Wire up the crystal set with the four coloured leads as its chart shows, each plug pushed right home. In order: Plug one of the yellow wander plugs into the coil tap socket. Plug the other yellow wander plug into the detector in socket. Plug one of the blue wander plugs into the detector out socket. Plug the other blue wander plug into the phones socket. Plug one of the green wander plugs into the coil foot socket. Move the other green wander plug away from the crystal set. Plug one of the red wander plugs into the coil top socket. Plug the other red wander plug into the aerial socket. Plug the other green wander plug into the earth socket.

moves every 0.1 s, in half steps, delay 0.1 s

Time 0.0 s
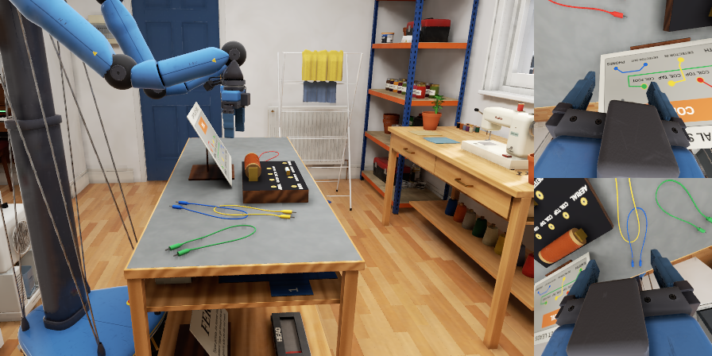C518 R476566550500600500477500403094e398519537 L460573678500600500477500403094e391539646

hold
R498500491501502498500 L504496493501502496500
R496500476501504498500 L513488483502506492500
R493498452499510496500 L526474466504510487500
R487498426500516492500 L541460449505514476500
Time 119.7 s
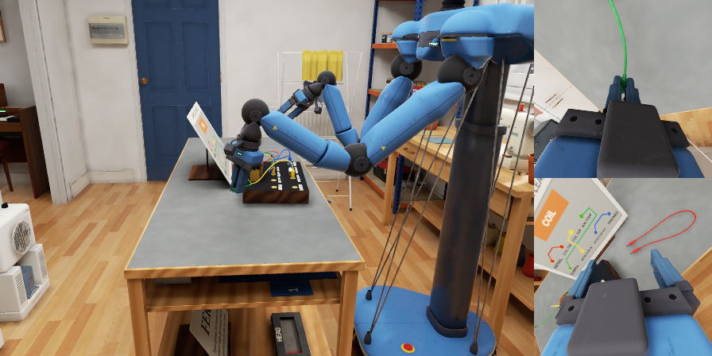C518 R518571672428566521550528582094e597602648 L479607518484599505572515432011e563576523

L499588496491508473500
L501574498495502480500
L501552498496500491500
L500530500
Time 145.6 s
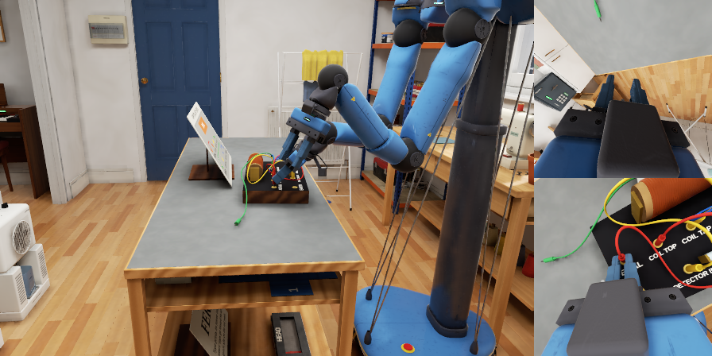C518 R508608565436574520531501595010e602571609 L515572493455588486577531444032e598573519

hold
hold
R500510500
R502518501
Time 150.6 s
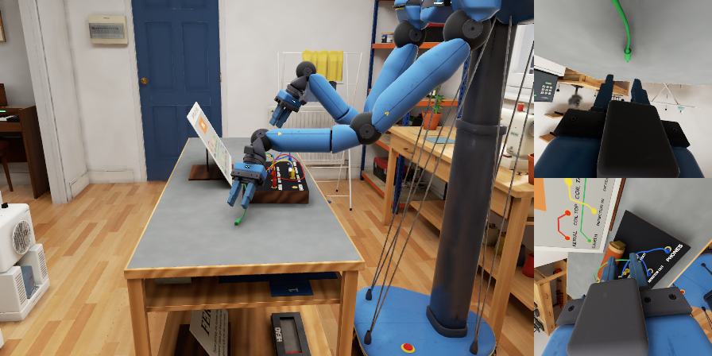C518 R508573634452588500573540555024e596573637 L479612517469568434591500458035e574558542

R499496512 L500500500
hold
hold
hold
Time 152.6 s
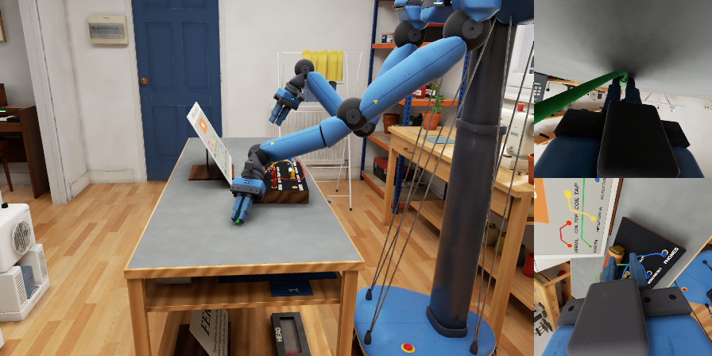C518 R507572637452588499574541553024e596573638 L479624517474566430594500465011e565548544

hold
hold
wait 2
L500480500
L499460502501500502500
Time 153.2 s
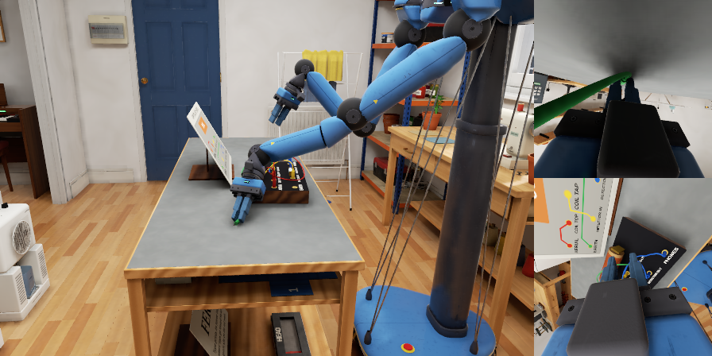C518 R507572637452588499574541553024e596573638 L479623517474566430594500465011e566550544

L499444502506498510500
L499434502508498517500
L499424502509500521500
L498408501513500527500
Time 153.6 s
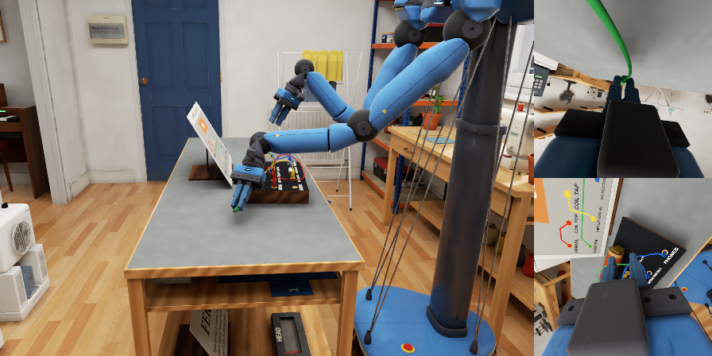C518 R507572637452588499574541553024e595573638 L479612518469567433594508466011e574558542

L501396504522496533500
L509396507530490540500
L519402505540486544500
L531410507551478549500
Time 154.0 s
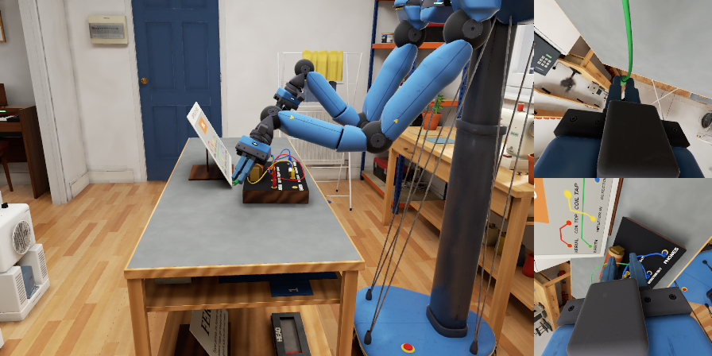C518 R507572637452588499574541553024e596573638 L479591519454568443589536472011e584566539

L543420510561472550500
L549430511567470543500
L554440515573468537500
L562458523577466530500
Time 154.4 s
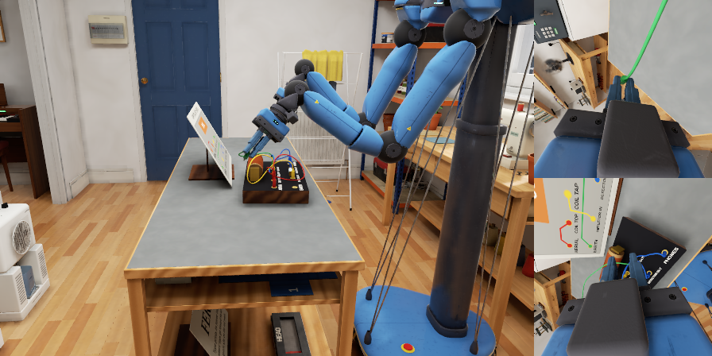C518 R507572637452588499574541553024e596573638 L488572521438570464571569512011e593571535

L569478534578466524500
L577498542579466514500
L582512550578466505500
L584522557575468500500
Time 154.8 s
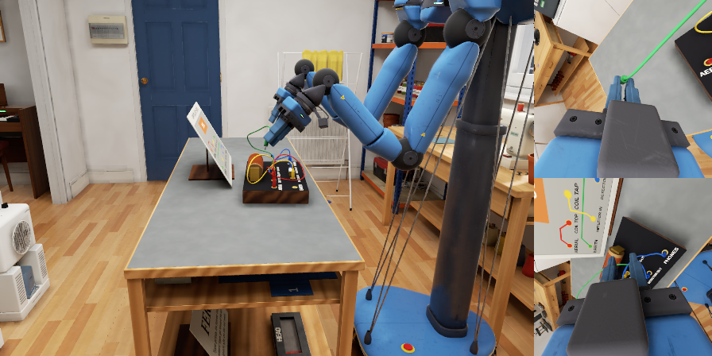C518 R507572637452588499574541553024e596573638 L506567530432572492546551572011e609577531

L578532563568472494500
L564550570552484492500
L549566576536494491500
L539574577522502494500
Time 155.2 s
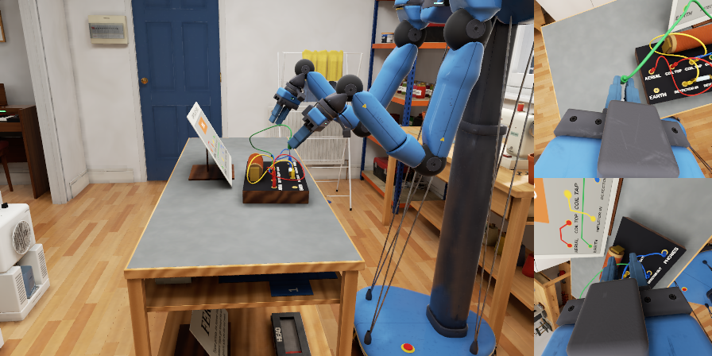C518 R507572637452588499574541553024e596573638 L522576544434574514533513593011e626580531

L531576575516506496500
L522578570512508495500
L513576560507508496500
R500500500 L501568542505504497500
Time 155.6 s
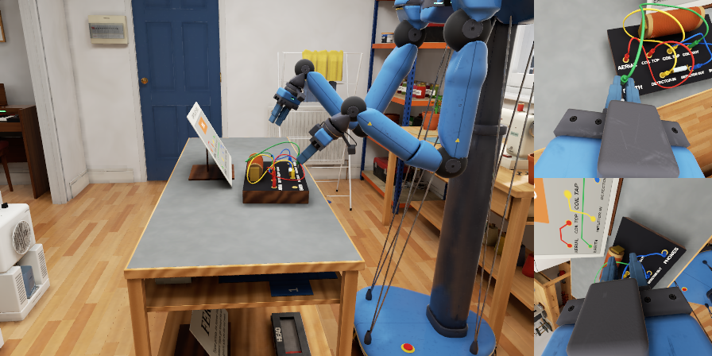C518 R507572637452588499574541553024e595573638 L528590558437574523537502593011e635581530

L491556526504502499500
L487542515
L490528507
L493514502
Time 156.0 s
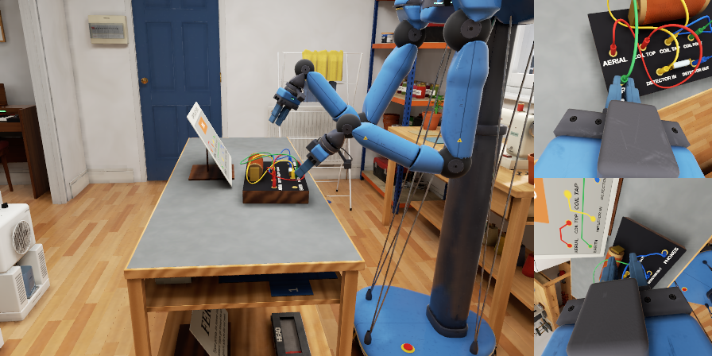C518 R507572637452588499574541553024e596573638 L526604565439574527539499592011e637580529

L498506501
hold
hold
hold
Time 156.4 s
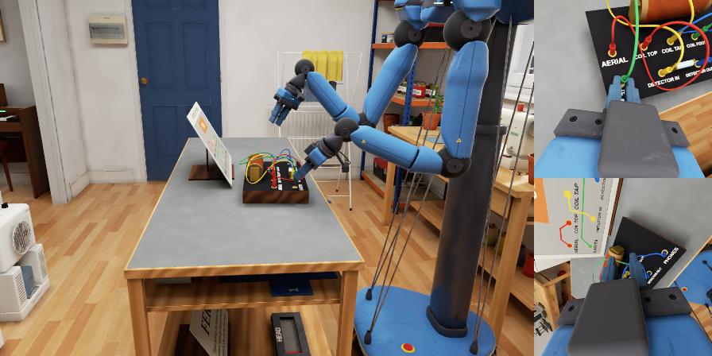C518 R507572637452588499574541553024e596573638 L526605565439574527539499592011e637580529

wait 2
L501504498
L499510498
L499514498
L500514500
L502514501
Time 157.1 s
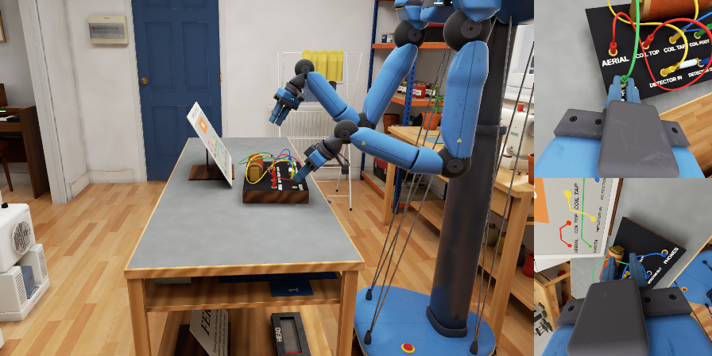C518 R507572637452588499574541553024e596573638 L525607565439574527539499592011e637580529

L500512500
hold
hold
hold
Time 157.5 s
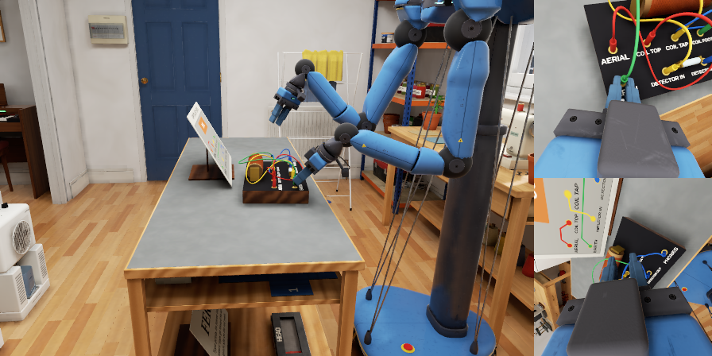C518 R508572637452588499574541553024e596573638 L526609565439574527539499592011e637580529

L500512500
L501520498
L501522498
L501524498
L501528498
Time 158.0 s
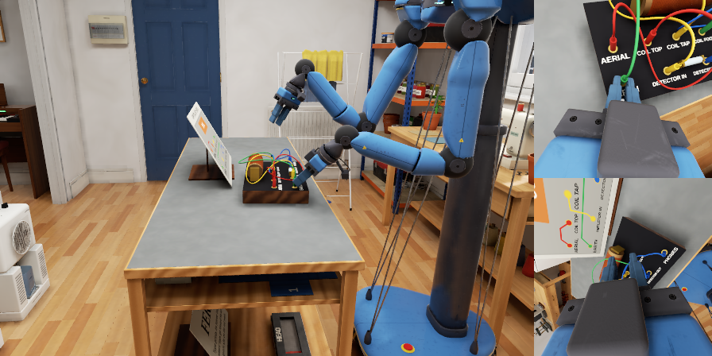C518 R508572637452588499574541553024e596573638 L526610565437573527539499592011e638580529

L501528498
L502526499
L502524499
L502516499
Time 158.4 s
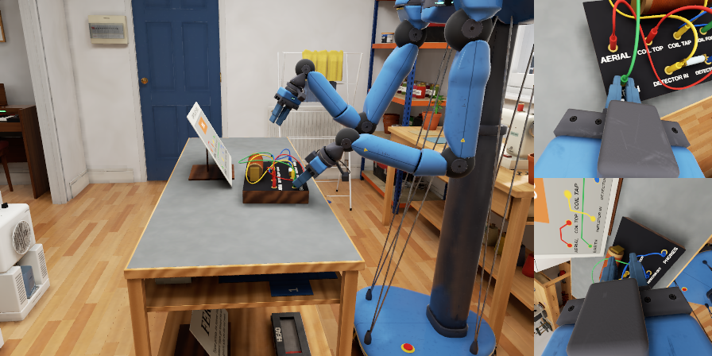C518 R508572637452588499574541553024e596573638 L526611565436572528539499592011e639580529

L502508499498500493514
L502504501498500493500
hold
hold
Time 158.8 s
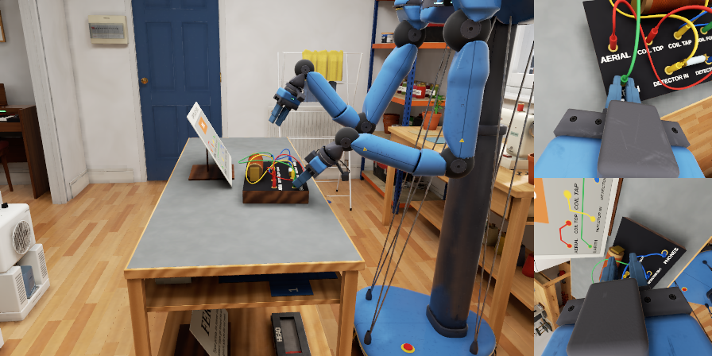C518 R507572637452588499574541553024e595573638 L526611565438573527539499592011e638580529

hold
L499502498
hold
hold
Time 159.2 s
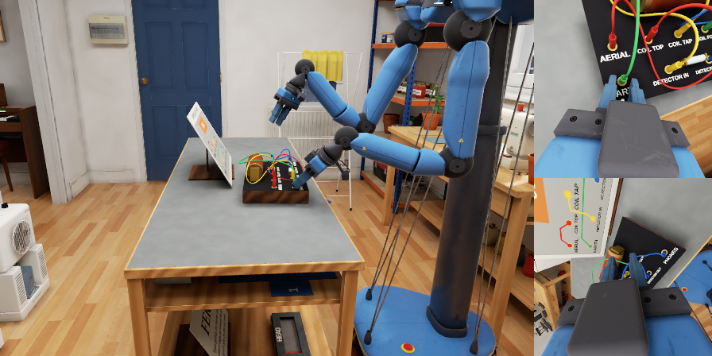C518 R507572637452588499574541553024e596573638 L526611565439574527539499592025e638580529

hold
L512484495
L524464490
L535440487
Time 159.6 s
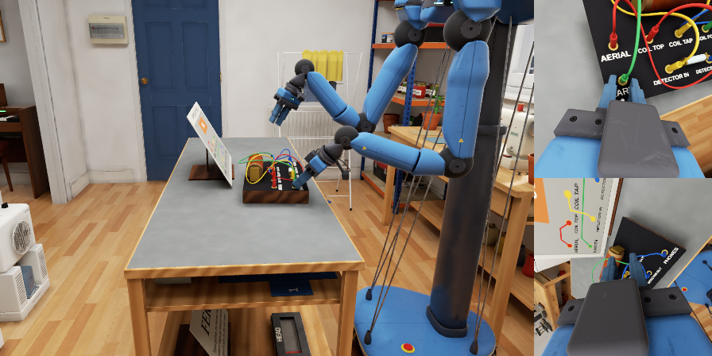C518 R507572637452588499574541553024e596573638 L527609564439574527539499592025e640580529

L542428483
L535438485
L524458490
L510480494
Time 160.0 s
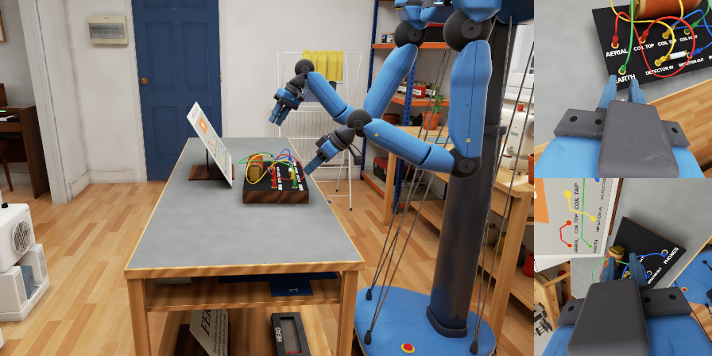C518 R508572637452588499574541553024e596573638 L535596561439574527539499592025e644580528

hold
hold
hold
hold
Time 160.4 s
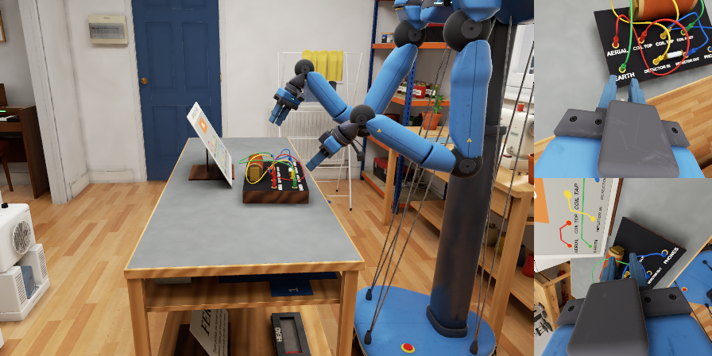C518 R507572637452588499574541553024e596573638 L536594561439574527539499592025e644580528

L494486492499498504500
L484468481500494506500
L472446467501490513500
L460428456501488517500
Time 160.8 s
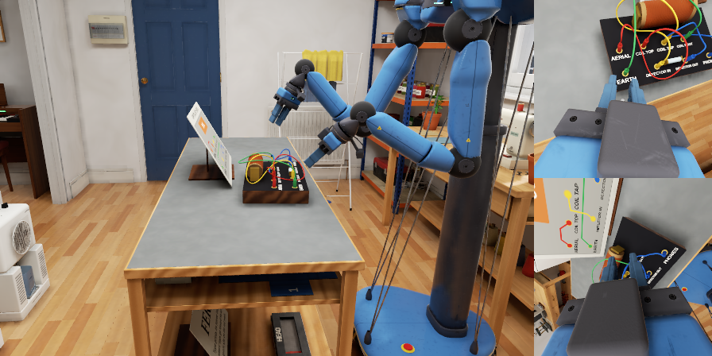C518 R507572637452588499574541553024e596573638 L532588557434571524535501594025e642580529

L458418449501486519500
L459416447501484519500
L456414448502484521500
L456416448502486521540
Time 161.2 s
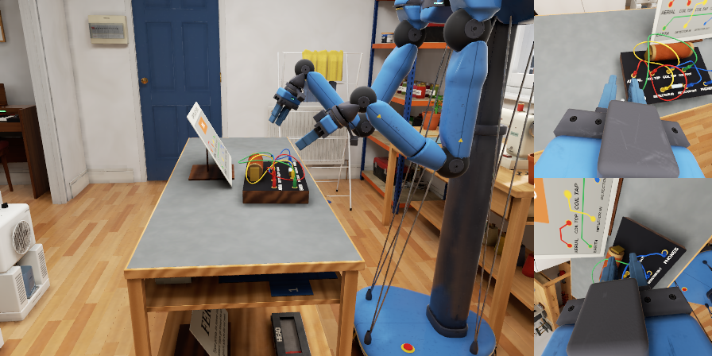C518 R507572637452588499574541553024e596573638 L523569545422560517524504597025e633581530

L463426454501488517540
L471436463500490515540
L481456472499492510540
L488474482500494506540
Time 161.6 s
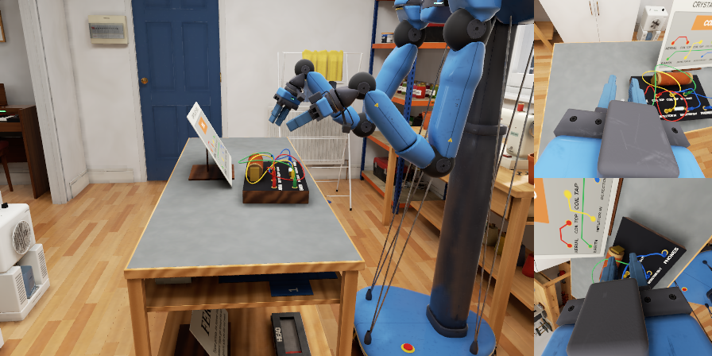C518 R507572637452588499574541553024e596573638 L516555537415551511516505599040e624580530

L496486493501498504535
hold
hold
hold
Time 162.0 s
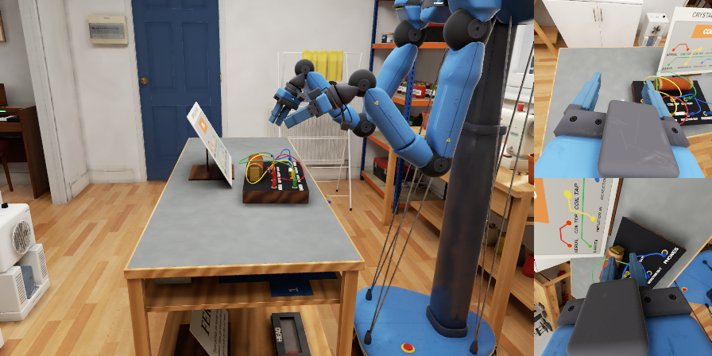C518 R507572637452588499574541553024e596573638 L515554536414549511515505599075e624580530

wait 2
R498498516499504502540 L500500500
R497498534499508502540
R495496561501514504540
R495494584500520506540
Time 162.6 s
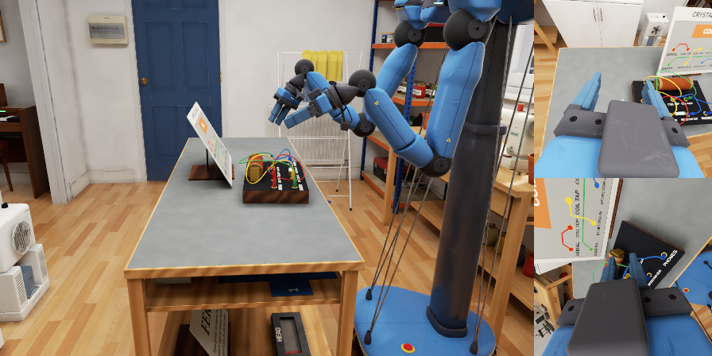C518 R507572640452588500575541551024e596573639 L515554536414549511515505599075e624580530

R498494597500522506540
R501494600500522506528
R508492600503522505500
R512492599503524505500
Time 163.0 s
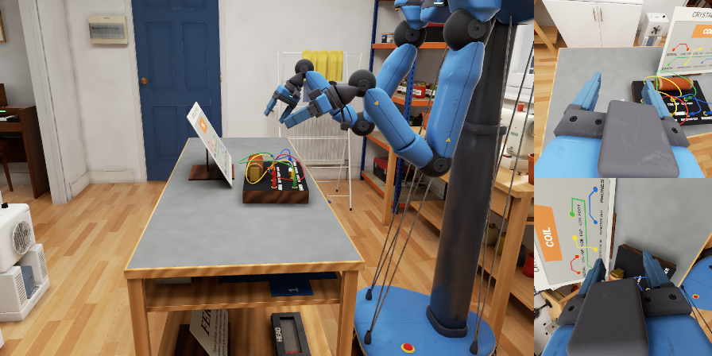C518 R507571663448585509581545537075e597573646 L515554536414549511515505599075e624580530

R514492597502524507500
R519494595502522507500
R521494583503518505500
R519494567503516503500
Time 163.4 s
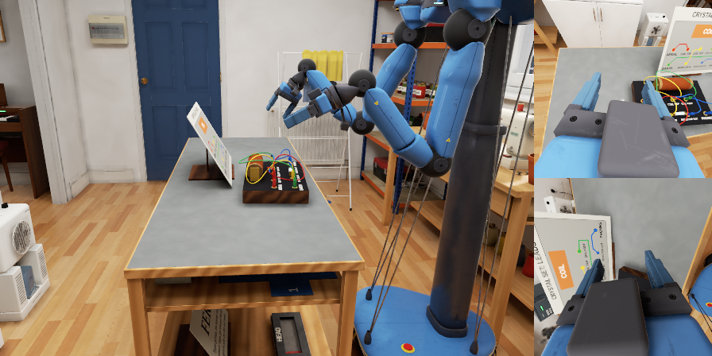C518 R510569682447583518584548525075e598573651 L515554536414549511515505599075e624580530

R512496545501512502500
R508498525
R505498512502502501500
hold
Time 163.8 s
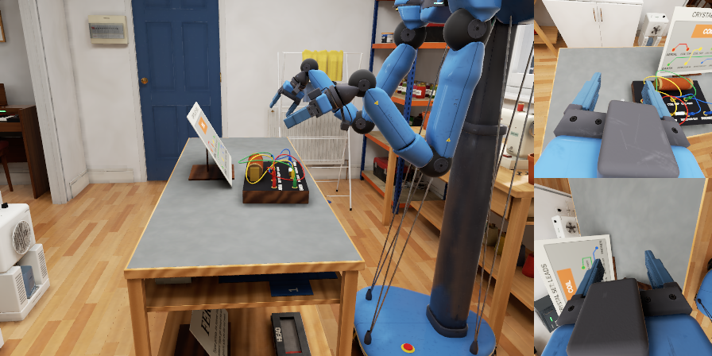C518 R513569693447582523585550519075e599573654 L515554536414549511515505599075e624580530

R500500500
hold
hold
hold
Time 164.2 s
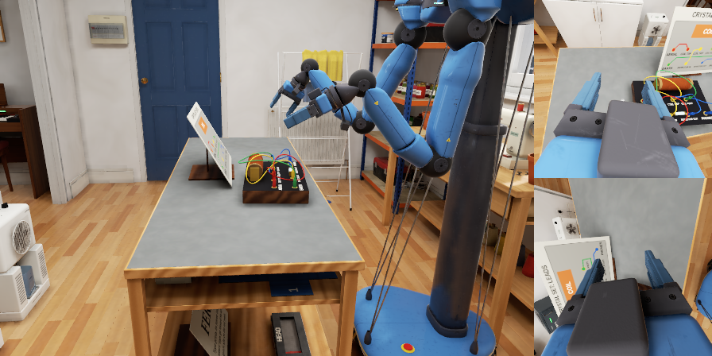C518 R513569693447581524585550519075e599573653 L515554536414549511515505599075e624580530

hold
hold
hold
hold
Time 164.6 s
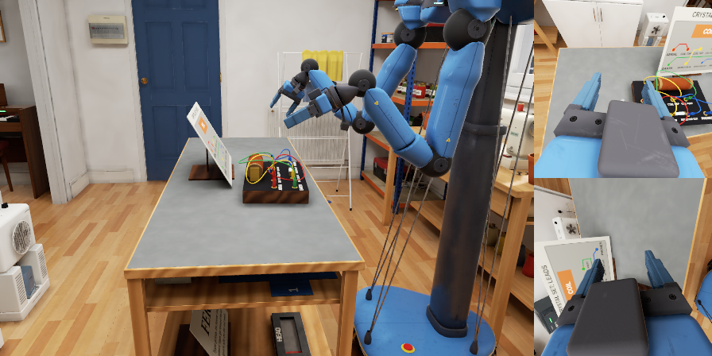C518 R513569693447581524585550519075e599573653 L515554536414549511515505599075e624580530

hold
hold
hold
hold
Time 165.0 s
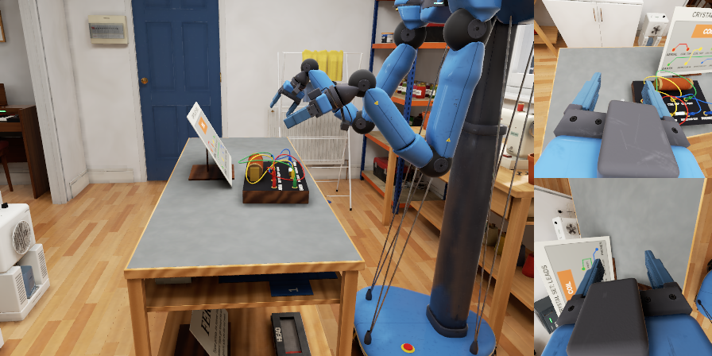C518 R513569693447581524585550519075e599573653 L515554536414549511515505599075e624580530

done
